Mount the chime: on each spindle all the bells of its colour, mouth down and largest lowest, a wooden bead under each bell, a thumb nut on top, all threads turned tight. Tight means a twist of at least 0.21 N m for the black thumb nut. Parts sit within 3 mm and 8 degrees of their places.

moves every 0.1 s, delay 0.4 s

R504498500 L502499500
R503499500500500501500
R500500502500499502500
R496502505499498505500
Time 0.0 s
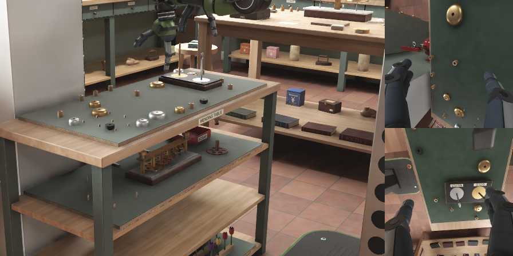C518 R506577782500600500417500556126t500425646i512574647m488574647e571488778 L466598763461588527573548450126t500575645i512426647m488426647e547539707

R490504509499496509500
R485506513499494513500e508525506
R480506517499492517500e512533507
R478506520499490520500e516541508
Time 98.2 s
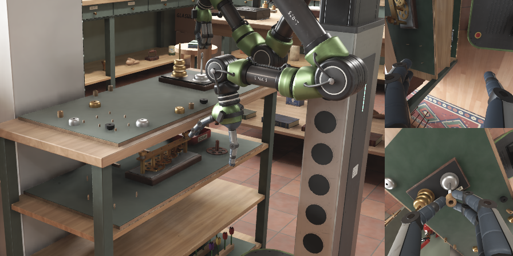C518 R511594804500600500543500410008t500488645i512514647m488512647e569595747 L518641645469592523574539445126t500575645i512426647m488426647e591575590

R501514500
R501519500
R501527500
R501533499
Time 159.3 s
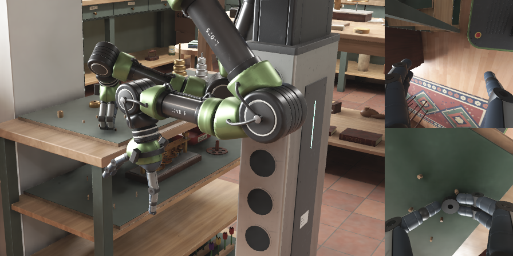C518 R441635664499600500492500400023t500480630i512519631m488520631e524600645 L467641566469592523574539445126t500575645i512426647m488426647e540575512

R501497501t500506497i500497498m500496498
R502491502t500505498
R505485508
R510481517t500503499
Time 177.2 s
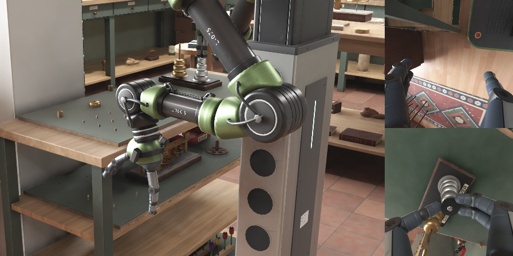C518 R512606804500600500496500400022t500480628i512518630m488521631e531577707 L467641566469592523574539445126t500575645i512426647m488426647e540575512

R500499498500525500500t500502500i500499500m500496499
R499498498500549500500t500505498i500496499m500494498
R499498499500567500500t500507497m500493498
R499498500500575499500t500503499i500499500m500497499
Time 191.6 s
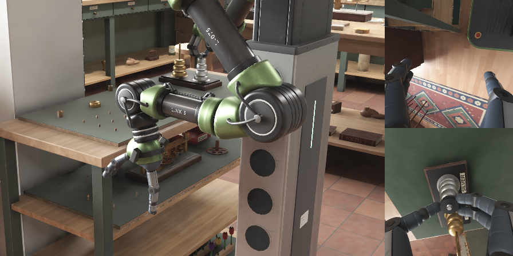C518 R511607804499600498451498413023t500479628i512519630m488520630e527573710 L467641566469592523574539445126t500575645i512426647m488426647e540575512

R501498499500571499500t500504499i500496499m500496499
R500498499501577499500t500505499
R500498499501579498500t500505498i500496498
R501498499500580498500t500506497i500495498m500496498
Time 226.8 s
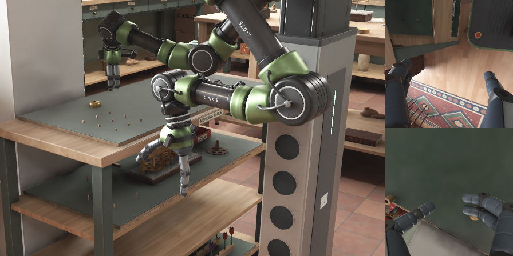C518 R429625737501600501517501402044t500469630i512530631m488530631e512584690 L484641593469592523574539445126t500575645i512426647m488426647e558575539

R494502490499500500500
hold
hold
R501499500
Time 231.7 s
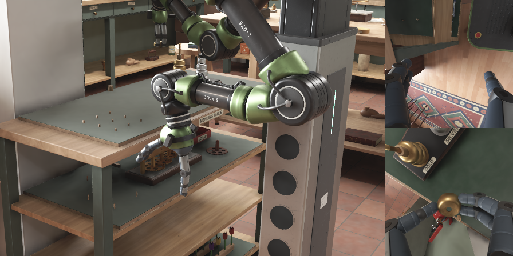C518 R474594800500600500519500402032t500475629i512523630m488524630e526576724 L484641593469592523574539445126t500575645i512426647m488426647e558574539

R514504517
hold
hold
R501499499
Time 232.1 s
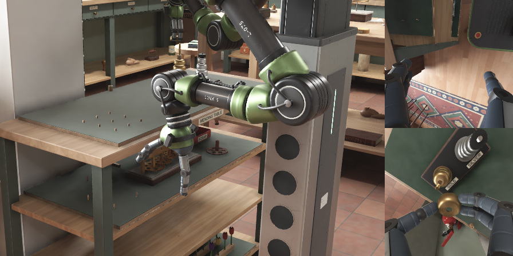C518 R487593818500600500518500402032t500475629i512523630m488524630e530571732 L485641593469592523574539445126t500575645i512426647m488426647e558574539

hold
hold
hold
hold
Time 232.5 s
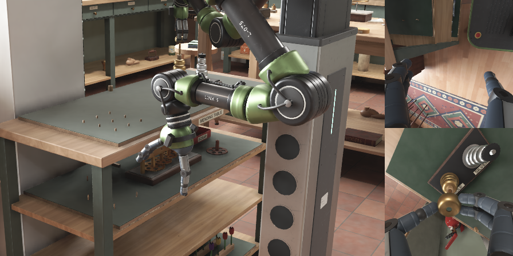C518 R490594821500600500518500402032t500475629i512523630m488524630e531571733 L484641593469592523574539445126t500575645i512426647m488426647e558574539

R500498498
R499498497
hold
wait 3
R501506499
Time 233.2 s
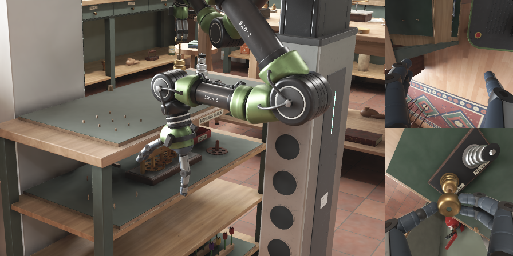C518 R490594821500600500518500402032t500475629i512523630m488524630e531571733 L484641593469592523574539445126t500575645i512426647m488426647e558574539

R501513498
R501516498
R501515499500500500500
R501512499
R501512499
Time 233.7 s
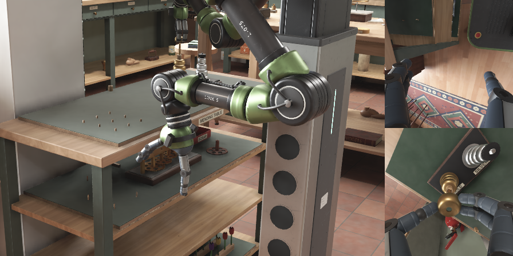C518 R490596821500600500518500402032t500475629i512523630m488524630e531572732 L484641593469592523574539445126t500575645i512426647m488426647e558574539

R500518498
R500524498
R500526498
R500523499t500506498i500494498m500494498
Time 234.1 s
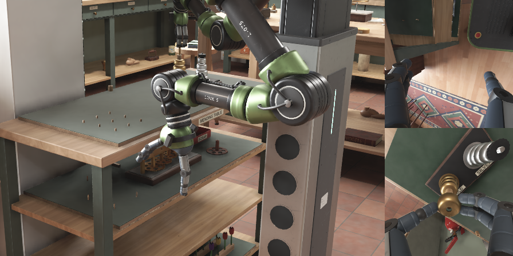C518 R490601821500600500518500402032t500475629i512523630m488524630e532573731 L484641593469592523574539445126t500575645i512426647m488426647e558574539

R500516499t500502499i500498499m500498499
R501509499t500499500i500501500m500501500
Rt500498500i500502500m500502500
Rt500497500i500504500m500503500
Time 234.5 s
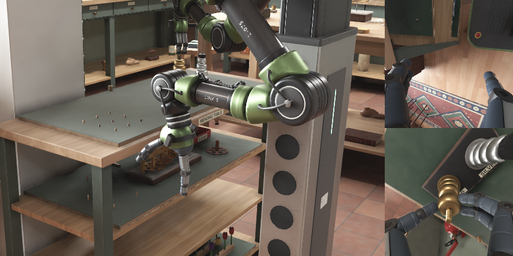C518 R490609820500600500518500402032t500475629i512523630m488524630e533575730 L484641593469592523574539445126t500575645i512426647m488426647e558574539

Rt500496500i500504500m500504500
R500499499
Rt500499500i500503500m500503500
hold
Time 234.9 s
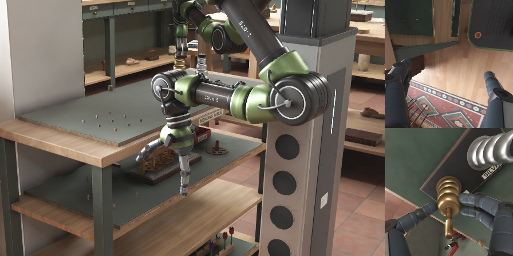C518 R490611821500600500518500402036t500472629i512525631m488526631e533576729 L484641593469592523574539445126t500575645i512426647m488426647e558574539

Rt500499500
R500495498t500506500i500495500m500493500
R498486497t500510500i500490500m500489500
R493477494500499500500t500502499i500498499m500498499
R483473488500497500500t500505498i500495498m500496498
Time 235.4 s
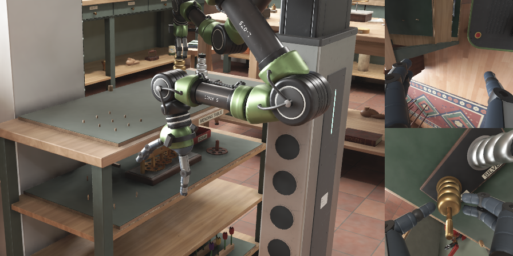C518 R490611821500600500518500402043t500470629i512529631m488530631e533576729 L484641593469592523574539445126t500575645i512426647m488426647e558574539

R469476480500494500500t500509496i500493497m500494497
R453488470500491500500t500510496i500492498m500492498
R440502463500489500500t500501502i500498501m500498501
R433516457500487500500t500499502
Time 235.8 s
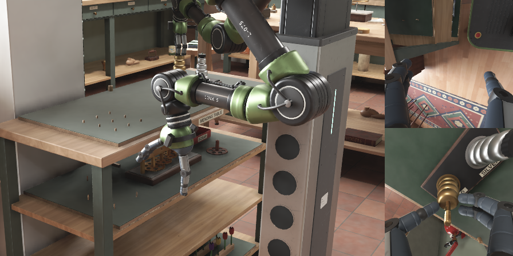C518 R488606819500600500519500402031t500475628i512523630m488523630e532575730 L484641593469592523574539445126t500575645i512426647m488426647e558574539

R431525456500487500500t500497503i500502502m500502502
R431531456500487500500t500498502
R431534456500487500500
R431536456500486500500
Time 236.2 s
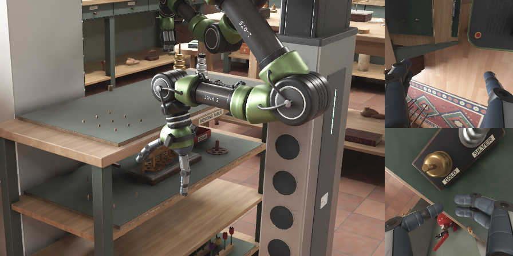C518 R471605808500600500530500405019t500482628i512518629m488518629e525575725 L484641593469592523574539445126t500575645i512426647m488426647e558574539

R433535457500487501500
R437533460500487501500
R445527465500489501500
R457520472
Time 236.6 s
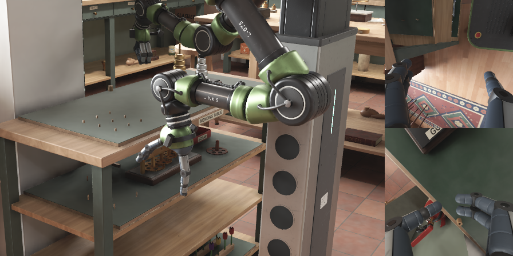C518 R448616794501600500544500410022t500480630i512519630m488519630e516575718 L484641593469592523574539445126t500575645i512426647m488426647e558574539

R470513480500496501500
R484506488
hold
hold
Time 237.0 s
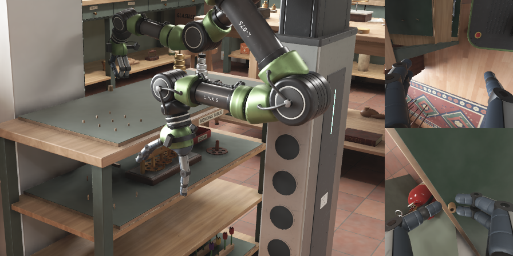C518 R430626781501600500555499417022t500480630i512519630m488519630e508570714 L484641593469592523574539445126t500575645i512426647m488426647e558574539

hold
hold
hold
R501500500
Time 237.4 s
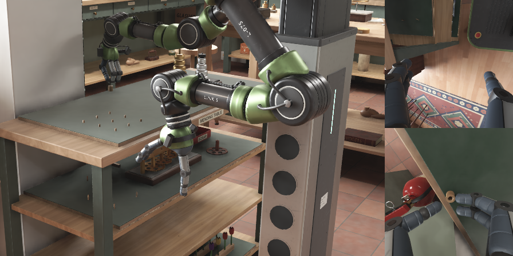C518 R426627778500600500557500417022t500480630i512519630m488519630e506569713 L484641593469592523574539445126t500575645i512426647m488426647e558574539

hold
hold
R501499500
hold
R501499500
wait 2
R501508499
R501518499500499500500
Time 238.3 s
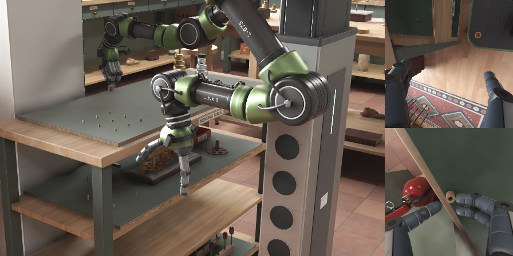C518 R426628779500600500557500417022t500480630i512519630m488519630e506569713 L484641593469592523574539445126t500575645i512426647m488426647e558574539

R502520499
R501516499t500503500i500498500m500498500
R501509500t500505500i500495500m500495500
Rt500505500
Rt500505500i500495500m500495500
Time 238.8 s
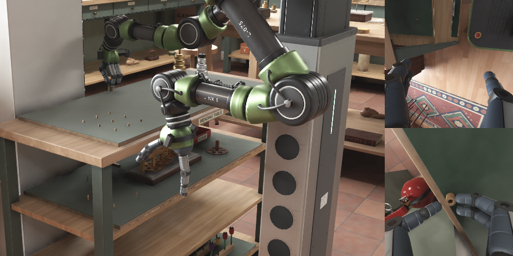C518 R426632778500600500557500418022t500480630i512519630m488519630e505568714 L484641593469592523574539445126t500575645i512426647m488426647e558574539

R501500499t500505500i500495500m500495500
Rt500505500i500495500m500495500
Rt500501499i500500499m500499499
R501497499t500503497i500498498m500498498
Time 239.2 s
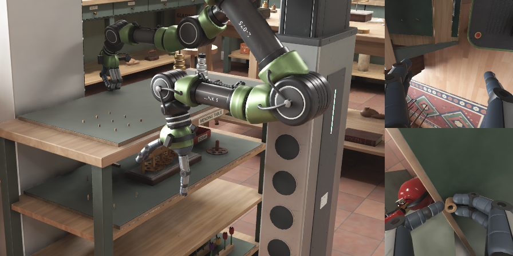C518 R426634779500600500557500418012t500485630i512514630m488515630e505568714 L484641593469592523574539445126t500575645i512426647m488426647e558574539

R501492500
R505484502t500504498i500497499m500497499
R510477506m500497499
R522469513500503499500
